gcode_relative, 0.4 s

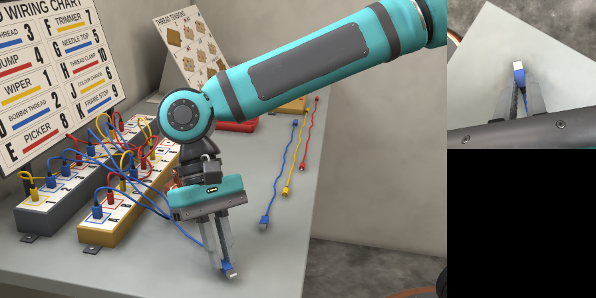R 526 321 24, -36 34 -87, 68 73 0, 13. Base. Camera 359 843 455, 28 -87 -41, -95 -31 0

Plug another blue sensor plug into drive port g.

G91 G1 X24.2 Y-56.5 Z38.8 A-7.9 B-9.9 C18.8 S0.0
